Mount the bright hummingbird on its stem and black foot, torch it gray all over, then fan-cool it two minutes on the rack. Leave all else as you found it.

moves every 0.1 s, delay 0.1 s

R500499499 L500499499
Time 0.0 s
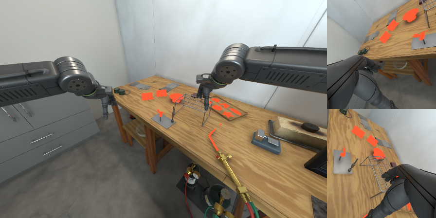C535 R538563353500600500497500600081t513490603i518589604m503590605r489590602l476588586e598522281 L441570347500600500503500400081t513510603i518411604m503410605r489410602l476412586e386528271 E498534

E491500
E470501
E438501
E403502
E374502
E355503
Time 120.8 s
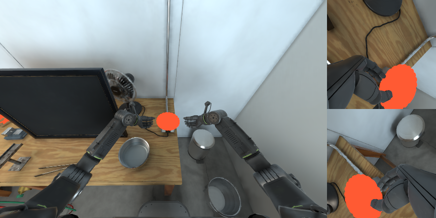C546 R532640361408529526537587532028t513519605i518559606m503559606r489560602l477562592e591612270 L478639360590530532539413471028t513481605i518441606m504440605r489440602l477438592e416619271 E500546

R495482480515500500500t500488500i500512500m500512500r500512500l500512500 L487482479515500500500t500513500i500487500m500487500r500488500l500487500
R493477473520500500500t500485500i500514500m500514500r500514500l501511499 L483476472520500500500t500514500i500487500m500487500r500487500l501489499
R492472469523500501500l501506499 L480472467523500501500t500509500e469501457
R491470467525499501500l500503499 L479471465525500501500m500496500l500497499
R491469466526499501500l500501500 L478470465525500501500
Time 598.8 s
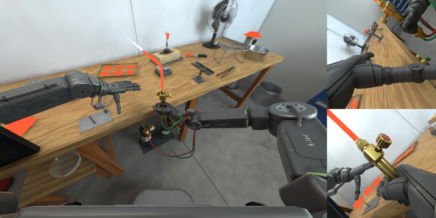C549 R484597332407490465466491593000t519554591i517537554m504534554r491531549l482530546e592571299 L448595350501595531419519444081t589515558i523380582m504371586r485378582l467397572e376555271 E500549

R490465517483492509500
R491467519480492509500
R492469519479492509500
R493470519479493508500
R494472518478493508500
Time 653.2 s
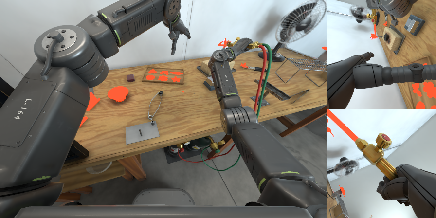C549 R604560399592536516524416549000t520554591i517537554m504534554r491531549l482530546e562584307 L507548395471580553413501450081t589515558i523380582m504371586r485378582l467397572e451530308 E500549

R499500497
hold
hold
hold
R499499497
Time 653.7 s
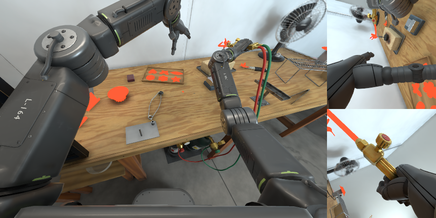C549 R604561399592536516525416549000t520554591i517537554m504534554r491531549l482530546e562584306 L507548395471580553413501450081t589515558i523380582m504371586r485378582l467397572e451530308 E500549

hold
R499500497
R499500497
R499501497
hold
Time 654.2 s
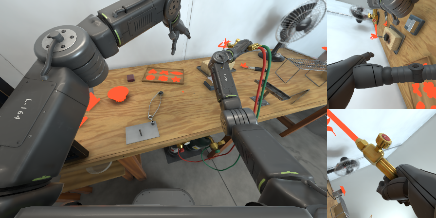C549 R605561398592536516525416549000t520554591i517537554m504534554r491531549l482530546e562585306 L507548395471580553413501450081t589515558i523380582m504371586r485378582l467397572e451530308 E500549

R498500498
hold
R498500499
hold
R498500500
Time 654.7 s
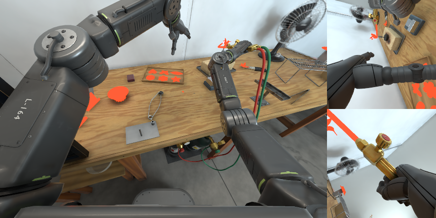C549 R605562398592536516525416549000t520554591i517537554m504534554r491531549l482530546e562585306 L507548395471580553413501450081t589515558i523380582m504371586r485378582l467397572e451530308 E500549

R498499500
R498499501
R497498501
R497499501
hold
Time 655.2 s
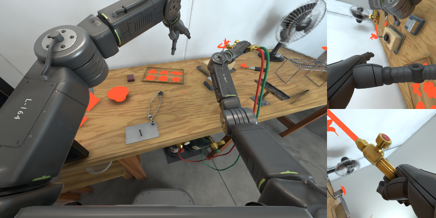C549 R604563399592536516525416549000t520554591i517537554m504534554r491531549l482530546e561584306 L507548395471580553413501450081t589515558i523380582m504371586r485378582l467397572e451530307 E500549

R498499500
R498499500
R498499500
R498499500
hold
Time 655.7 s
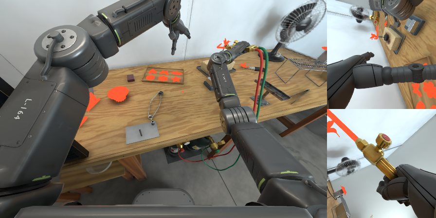C549 R604564400592536516525416549000t520554591i517537554m504534554r491531549l482530546e561584307 L507548395471580553413501450081t589515558i523380582m504371586r485378582l467397572e451530307 E500549

hold
R498498497
R499499497
R499499496
R500499496
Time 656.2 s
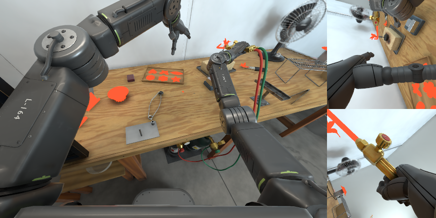C549 R604564400592536516525416549000t520554591i517537554m504534554r491531549l482530546e561583307 L507548395471580553413501450081t589515558i523380582m504371586r485378582l467397572e451530307 E500549

R500499495
R500500495
R499500495
R499499495
R499499495
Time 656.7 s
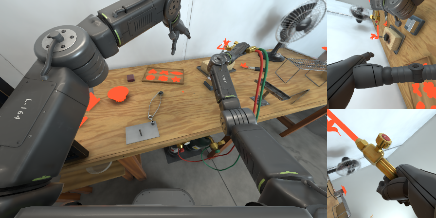C549 R604565399592536516524416549000t520554591i517537554m504534554r491531549l482530546e562585306 L507548395471580553413501450081t589515558i523380582m504371586r485378582l467397572e451530307 E500549

hold
R500499496
R500499495
hold
R499499495
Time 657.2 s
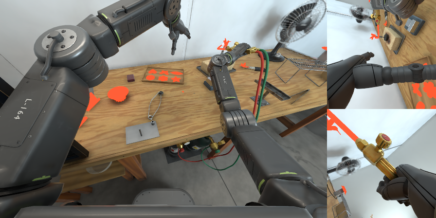C549 R605565398592536516524416549000t520554591i517537554m504534554r491531549l482530546e562587305 L507548395471580553413501450081t589515558i523380582m504371586r485378582l467397572e451530307 E500549

R499499495
R500499495
R500498495
R500498495
R500498495
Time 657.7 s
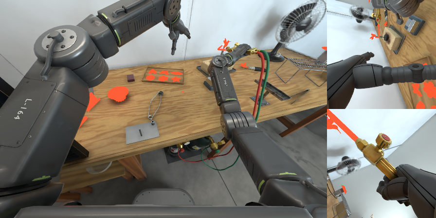C549 R605565397592536516525416549000t520554591i517537554m504534554r491531549l482530546e563588304 L507548395471580553413501450081t589515558i523380582m504371586r485378582l467397572e451530308 E500549

R500498495
R500498495
hold
R499498496
hold
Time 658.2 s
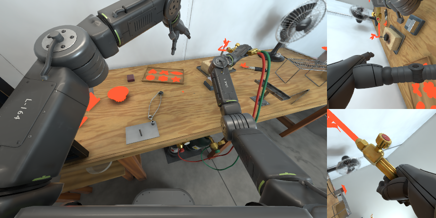C549 R605566396592536516525416549000t520554591i517537554m504534554r491531549l482530546e563589304 L507548395471580553413501450081t589515558i523380582m504371586r485378582l467397572e451530308 E500549

hold
hold
R499498497
R499498496
hold
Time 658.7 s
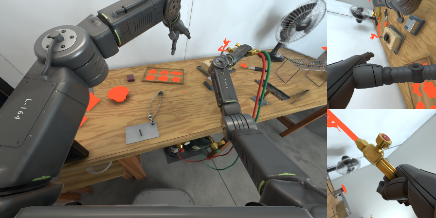C549 R606566395592536516525416549000t520554591i517537554m504534554r491531549l482530546e563590303 L507548395471580553413501450081t589515558i523380582m504371586r485378582l467397572e451530308 E500549

R500498496
R500498496
R499498496
R499499496
hold
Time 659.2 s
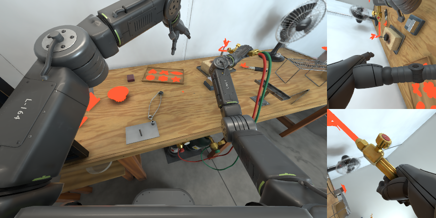C549 R606566395592536516525416549000t520554591i517537554m504534554r491531549l482530546e564591303 L507548395471580553413501450081t589515558i523380582m504371586r485378582l467397572e451530308 E500549

R499500498
hold
R498500499
R498500499
R498500500
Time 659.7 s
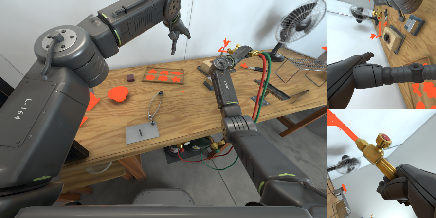C549 R606567395592536516525416549000t520554591i517537554m504534554r491531549l482530546e564591303 L507548395471580553413501450081t589515558i523380582m504371586r485378582l467397572e451530308 E500549

R498500500
R498500500
R498500500
R498500500
R498501500
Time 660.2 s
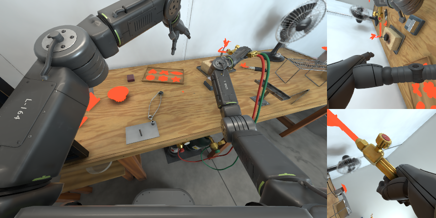C549 R606568395592536515524416549000t520554591i517537554m504534554r491531549l482530546e564591303 L507548395471580553413501450081t589515558i523380582m504371586r485378582l467397572e451530308 E500549

hold
R498501499
R498501499
hold
R499501499
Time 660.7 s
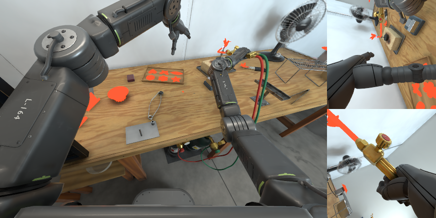C549 R605569396592536516525416549000t520554591i517537554m504534554r491531549l482530546e563591303 L507548395471580553413501450081t589515558i523380582m504371586r485378582l467397572e451530308 E500549

R499500498
R499501498
hold
R499501498
R498501498
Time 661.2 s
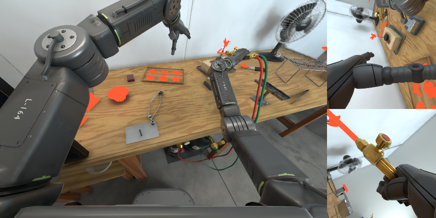C549 R606570396592536516525416549000t520554591i517537554m504534554r491531549l482530546e563591303 L507548395471580553413501450081t589515558i523380582m504371586r485378582l467397572e451530308 E500549

R498501498
R498501498
R499501498
R499501498
R499501498
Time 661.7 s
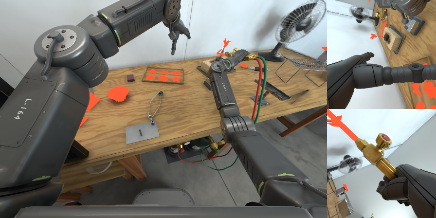C549 R605571396592536516525416549000t520554591i517537554m504534554r491531549l482530546e563592302 L507548395471580553413501450081t589515558i523380582m504371586r485378582l467397572e451530308 E500549

hold
R499501498
hold
R499501498
R499501498
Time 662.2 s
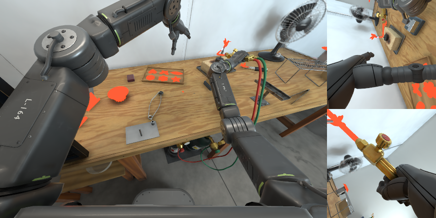C549 R606572396592536516525416549000t520554591i517537554m504534554r491531549l482530546e563592302 L507548395471580553413501450081t589515558i523380582m504371586r485378582l467397572e451530308 E500549

R498501497
R498501497
R498501498
R499501498
hold
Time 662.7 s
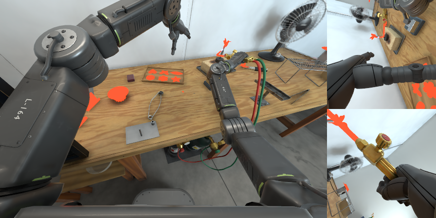C549 R606574395592536516525416549000t520554591i517537554m504534554r491531549l482530546e563593302 L507548395471580553413501450081t589515558i523380582m504371586r485378582l467397572e451530308 E500549

hold
hold
hold
hold
R498496499
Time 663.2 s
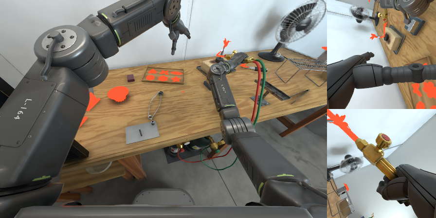C549 R606574395592536516525416549000t520554591i517537554m504534554r491531549l482530546e563593302 L507548395471580553413501450081t589515558i523380582m504371586r485378582l467397572e451530308 E500549

hold
hold
R499496498
R499496498
R499495498
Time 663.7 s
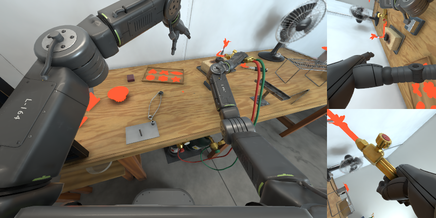C549 R606574395592536516525416549000t520554591i517537554m504534554r491531549l482530546e563593302 L507548395471580553413501450081t589515558i523380582m504371586r485378582l467397572e451530308 E500549

hold
hold
R498496498
R498496498
hold
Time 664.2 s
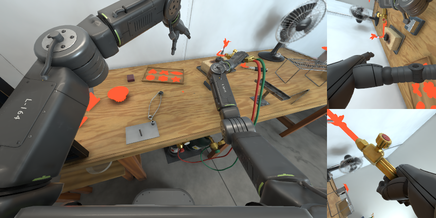C549 R606573395592536516524416549000t520554591i517537554m504534554r491531549l482530546e563593302 L507548395471580553413501450081t589515558i523380582m504371586r485378582l467397572e451530308 E500549

R499496499
R499495499
hold
hold
R498496498
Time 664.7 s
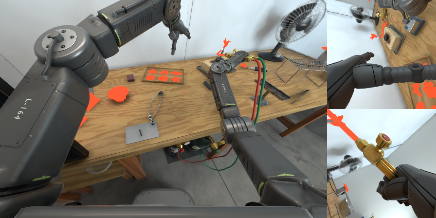C549 R606572396592536516524416549000t520554591i517537554m504534554r491531549l482530546e563592302 L507548395471580553413501450081t589515558i523380582m504371586r485378582l467397572e451530308 E500549

R498496498
R498496498
R499496498
R499496498
R499495498
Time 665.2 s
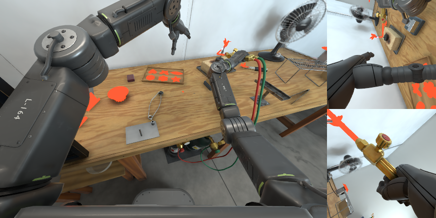C549 R606572395592536516524416549000t520554591i517537554m504534554r491531549l482530546e563592302 L507548395471580553413501450081t589515558i523380582m504371586r485378582l467397572e451530308 E500549

hold
hold
R498496499
R498496498
R498496498
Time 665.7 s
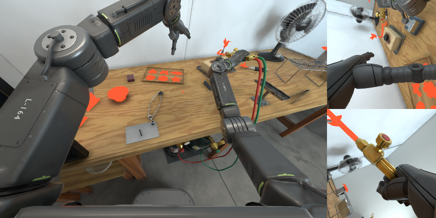C549 R606571396592536516524416549000t520554591i517537554m504534554r491531549l482530546e563592302 L507548395471580553413501450081t589515558i523380582m504371586r485378582l467397572e451530308 E500549

R499496498
R499496498
R499496498
R499496498
R499496497
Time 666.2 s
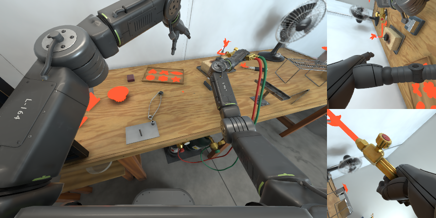C549 R606571395592536516524416549000t520554591i517537554m504534554r491531549l482530546e563592302 L507548395471580553413501450081t589515558i523380582m504371586r485378582l467397572e451530308 E500549

R499496497
hold
R499496497
hold
hold
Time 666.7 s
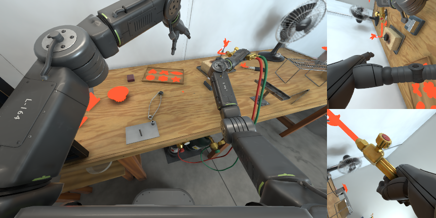C549 R606570395592536516524416549000t520554591i517537554m504534554r491531549l482530546e564592302 L507548395471580553413501450081t589515558i523380582m504371586r485378582l467397572e451530308 E500549

R499496498
hold
R499496497
hold
hold
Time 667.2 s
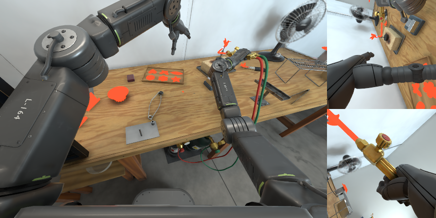C549 R606570395592536516524416549000t520554591i517537554m504534554r491531549l482530546e564592302 L507548395471580553413501450081t589515558i523380582m504371586r485378582l467397572e451530308 E500549

R498497498
hold
hold
hold
R499497498
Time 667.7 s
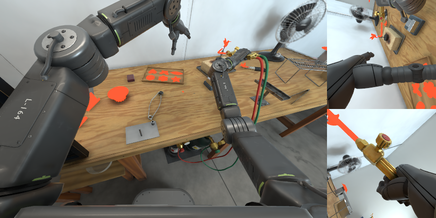C549 R606570395592536516524416549000t520554591i517537554m504534554r491531549l482530546e564593302 L507548395471580553413501450081t589515558i523380582m504371586r485378582l467397572e451530308 E500549

hold
R499496497
hold
hold
R499496498
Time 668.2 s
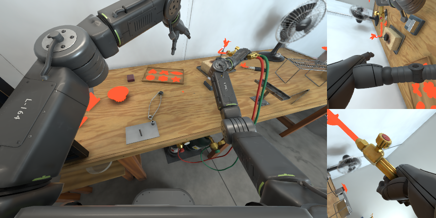C549 R606569394592536516524416549000t520554591i517537554m504534554r491531549l482530546e564593302 L507548395471580553413501450081t589515558i523380582m504371586r485378582l467397572e451530308 E500549

hold
R499496498
R498496498
R498496498
hold
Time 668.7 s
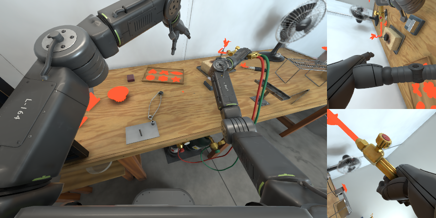C549 R606569394592536516525416549000t520554591i517537554m504534554r491531549l482530546e564593302 L507548395471580553413501450081t589515558i523380582m504371586r485378582l467397572e451530308 E500549

R498496499
hold
R498496499
R498496499
hold
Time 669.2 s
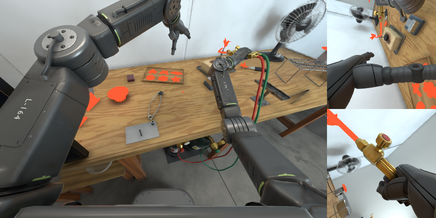C549 R606568394592536516524416549000t520554591i517537554m504534554r491531549l482530546e564592302 L507548395471580553413501450081t589515558i523380582m504371586r485378582l467397572e451530308 E500549

R498496500
hold
hold
R498496499
R498496499
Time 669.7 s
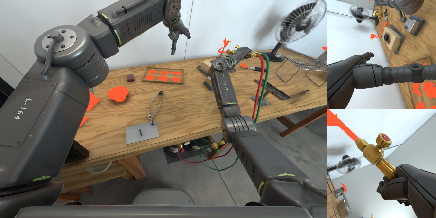C549 R606568395592536516524416549000t520554591i517537554m504534554r491531549l482530546e564592302 L507548395471580553413501450081t589515558i523380582m504371586r485378582l467397572e451530308 E500549

hold
R498496500
hold
hold
R498496499
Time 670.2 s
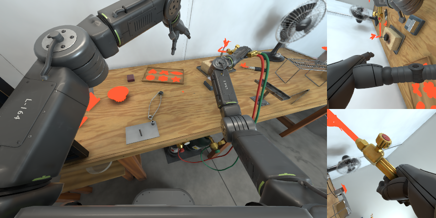C549 R606567395592536516524416549000t520554591i517537554m504534554r491531549l482530546e563591303 L507548395471580553413501450081t589515558i523380582m504371586r485378582l467397572e451530308 E500549

hold
R499496499
R499497500
R498497500
hold
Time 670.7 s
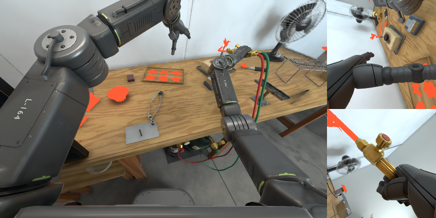C549 R606567396592536516524416549000t520554591i517537554m504534554r491531549l482530546e563591303 L507548395471580553413501450081t589515558i523380582m504371586r485378582l467397572e451530308 E500549

R498496499
R498496499
hold
R498496499
R498496500
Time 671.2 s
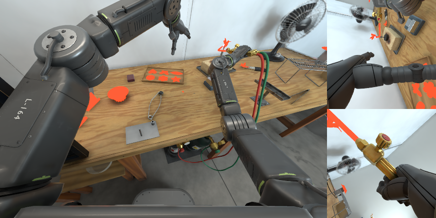C549 R605567396592536516524416549000t520554591i517537554m504534554r491531549l482530546e563590303 L507548395471580553413501450081t589515558i523380582m504371586r485378582l467397572e451530308 E500549

hold
hold
hold
hold
hold
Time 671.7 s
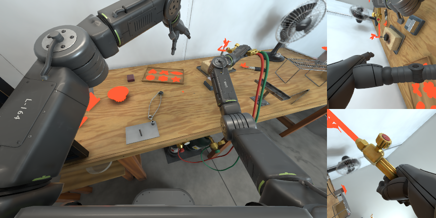C549 R605566396592536516524416549000t520554591i517537554m504534554r491531549l482530546e563589304 L507548395471580553413501450081t589515558i523380582m504371586r485378582l467397572e451530308 E500549

R498497499
hold
R498496500
hold
hold
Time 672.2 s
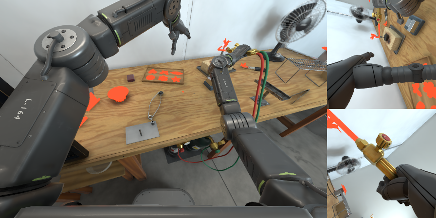C549 R605566397592536516524416549000t520554591i517537554m504534554r491531549l482530546e563589304 L507548395471580553413501450081t589515558i523380582m504371586r485378582l467397572e451530308 E500549

R498497499
R498497499
R498497500
hold
R498496500
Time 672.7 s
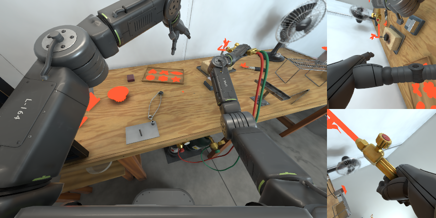C549 R605566397592536516524416549000t520554591i517537554m504534554r491531549l482530546e563588304 L507548395471580553413501450081t589515558i523380582m504371586r485378582l467397572e451530308 E500549

hold
hold
R498497499
R498497500
hold
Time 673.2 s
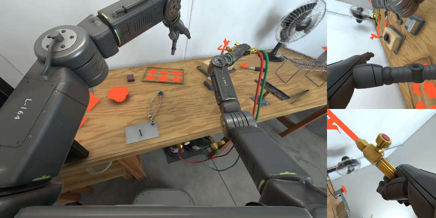C549 R605565398592536516524416549000t520554591i517537554m504534554r491531549l482530546e562588305 L507548395471580553413501450081t589515558i523380582m504371586r485378582l467397572e451530308 E500549

R498496500
hold
R498496499
R498497499
R498497500
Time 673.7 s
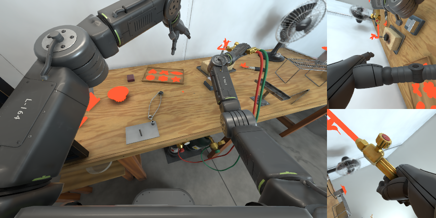C549 R605565398592536516524416549000t520554591i517537554m504534554r491531549l482530546e562587305 L507548395471580553413501450081t589515558i523380582m504371586r485378582l467397572e451530308 E500549

hold
R498497500
hold
R497496499
hold
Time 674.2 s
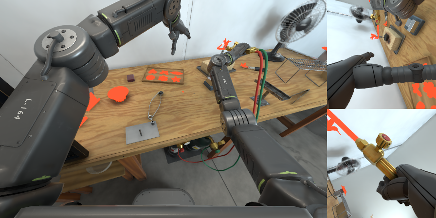C549 R605565399592536516525416549000t520554591i517537554m504534554r491531549l482530546e562586306 L507548395471580553413501450081t589515558i523380582m504371586r485378582l467397572e451530307 E500549

R498496499
R498497500
R498497500
R498497500
R498496499
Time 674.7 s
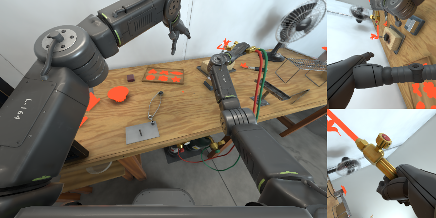C549 R604565399592536516525416549000t520554591i517537554m504534554r491531549l482530546e561585306 L507548395471580553413501450081t589515558i523380582m504371586r485378582l467397572e451530307 E500549

R498496499
hold
R498497499
R498497500
hold
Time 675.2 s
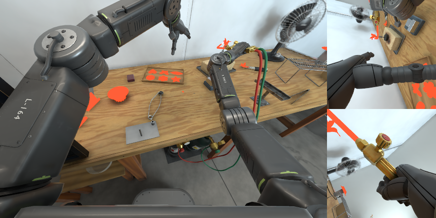C549 R604564400592536516524416549000t520554591i517537554m504534554r491531549l482530546e561584306 L507548395471580553413501450081t589515558i523380582m504371586r485378582l467397572e451530308 E500549

R498497500
hold
R498496499
R498496499
hold
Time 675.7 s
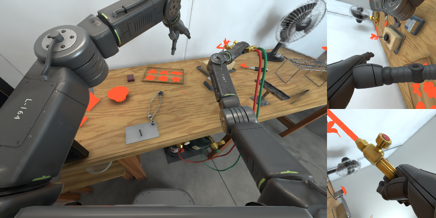C549 R604564400592536516524416549000t520554591i517537554m504534554r491531549l482530546e561583307 L507548395471580553413501450081t589515558i523380582m504371586r485378582l467397572e451530307 E500549

hold
hold
hold
R499497497
hold
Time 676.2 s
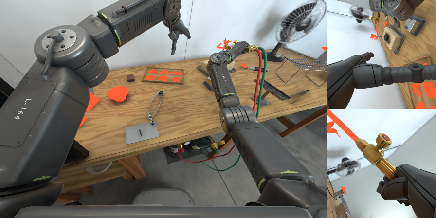C549 R604564401592536516524416549000t520554591i517537554m504534554r491531549l482530546e561583307 L507548395471580553413501450081t589515558i523380582m504371586r485378582l467397572e451530307 E500549

R499497496
R499497496
hold
R499497496
hold
